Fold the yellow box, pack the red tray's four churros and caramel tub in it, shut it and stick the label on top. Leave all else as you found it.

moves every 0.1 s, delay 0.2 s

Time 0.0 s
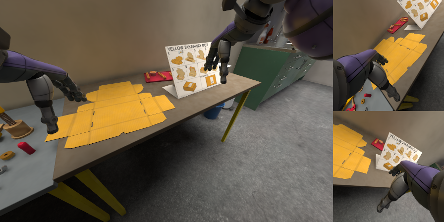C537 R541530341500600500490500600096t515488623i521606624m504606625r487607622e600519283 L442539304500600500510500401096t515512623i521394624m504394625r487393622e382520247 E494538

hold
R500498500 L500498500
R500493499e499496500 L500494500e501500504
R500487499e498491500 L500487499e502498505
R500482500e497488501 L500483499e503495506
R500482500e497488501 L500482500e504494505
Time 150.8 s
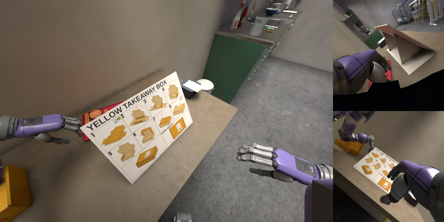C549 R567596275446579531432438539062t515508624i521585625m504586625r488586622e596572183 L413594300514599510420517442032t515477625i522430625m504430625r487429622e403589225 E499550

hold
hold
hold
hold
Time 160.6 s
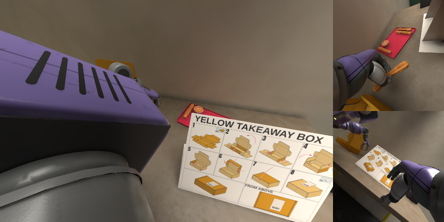C543 R569597192500579562500438579062t515508624i521585625m504586625r488586622e502586133 L478593350498599489415492447013t516465623i521437625m504437625r487440622e415579292 E559544

L465500506509484495500
L466501506510485495500
L467501506510485496500
L468501506510485496500
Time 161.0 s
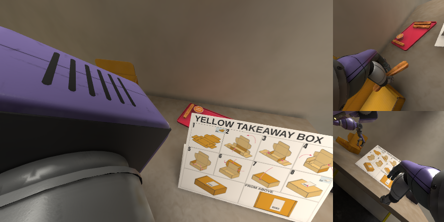C543 R569597192500579562500438579062t515508624i521585625m504586625r488586622e502586133 L462593353507600502430506429013t516465623i521438625m504437625r487440622e416585276 E559544

L468501507510485495500
L469501507510485495500e517513478
L468503508510485495500e519514481
L471506512509485496500
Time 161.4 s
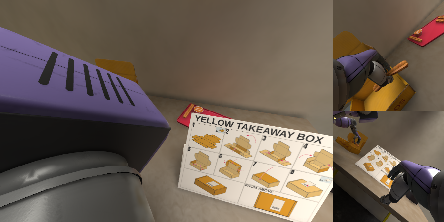C543 R569597192500579562499438579062t515508624i521585625m504586625r488586622e502586133 L448594356512597519449523417013t516465623i521438625m504437625r487440622e421590264 E559544

L482516522507488497500
L493526532505490498500
L501532538503493499500
L505532538502494500500
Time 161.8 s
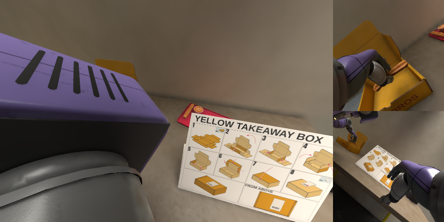C543 R569597192500579562499438579062t515508624i521585625m504586625r488586622e502586133 L438598364513594533468535412013t516465623i521437625m504437625r487440622e429595264 E559544

L505532528501496500500e518510518
L504531519501497501500
L503529510
L502525503
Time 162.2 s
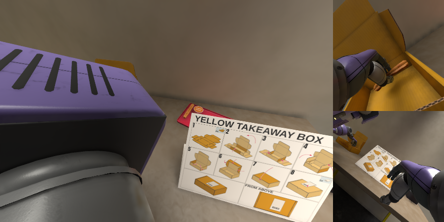C543 R569597192500579562499438579062t515508624i521585625m504586625r488586622e502586133 L439612378511593536475538411013t516465623i521437625m504437625r487440622e436600271 E559544

L500515500
hold
L500500500
hold
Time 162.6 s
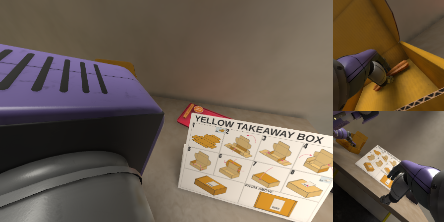C543 R569597192500579562499438579062t515508624i521585625m504586625r488586622e502586133 L439621380510593537476538411013t516465623i521437625m504437625r487440622e438600270 E559544

hold
hold
hold
hold
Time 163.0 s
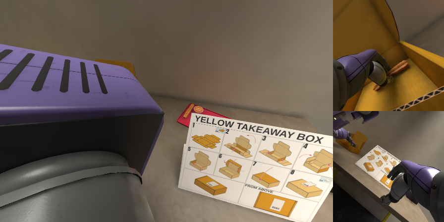C543 R569597192500579562499438579062t515508624i521585625m504586625r488586622e502586133 L439621380509593537476538411013t516465623i521437625m504437625r487440622e438600270 E559544

Lt500494499i500505499
Lt500501500i500500499m500498500r500496500
Lt499507501i500496500m500495501r500492500
Lt499509501i500494500m500494501r500491499
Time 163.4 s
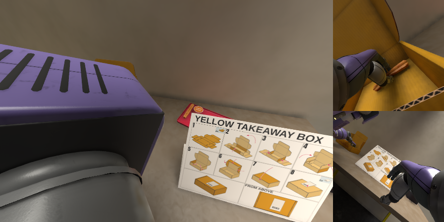C543 R569597192500579562499438579062t515508624i521585625m504586625r488586622e502586133 L440621380509593537476538411013t516465623i521437625m504437625r487440622e438600270 E559544

Lt500509501i500495501
Lt500505500i500497500r500497500
hold
Lt500503500
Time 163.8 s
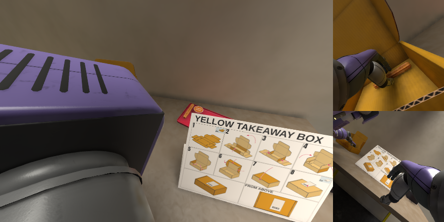C543 R569597192500579562499438579062t515508624i521585625m504586625r488586622e502586133 L440621380509593537476538411027t515473624i521431626m504431626r487431621e438600270 E559544

hold
hold
hold
hold
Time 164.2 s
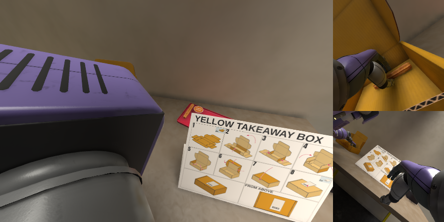C543 R569597192500579562499438579062t515508624i521585625m504586625r488586622e502586133 L439621380509593537476538411029t515475624i521431625m504431626r487431622e438600270 E559544

L500492500
L500475500t500503501
L499463494500501500500t500500501e490495503
L498461482499503500500t500499500e487493494
